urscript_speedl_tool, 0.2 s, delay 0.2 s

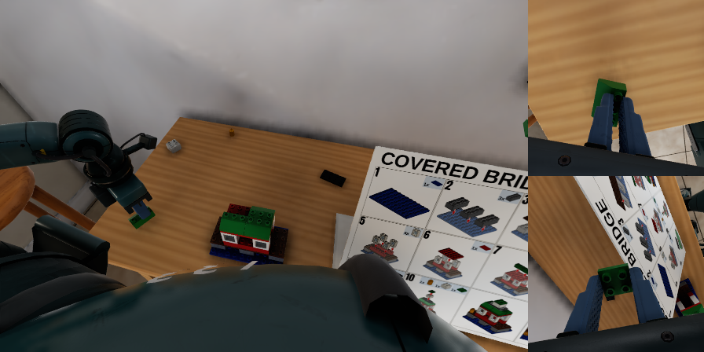R 342 179 228, 0 100 1, -52 1 -86, 31. L -264 444 272, 0 100 0, 74 0 -67, 8. Base. Head 22 50. Camera 512, 0 77 64, 100 0 0

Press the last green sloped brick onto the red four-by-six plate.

speedl(in_tool([0.000, 0.000, 0.000, 0.00, 0.00, 0.00]), a=5) # right
rq_move(255) # right
speedl(in_tool([0.218, 0.145, -0.130, 0.01, -0.02, 1.19]), a=5) # left
rq_move(254) # left
set_base([0.000, 0.000, 0.00])
set_head([0.00, 0.00])
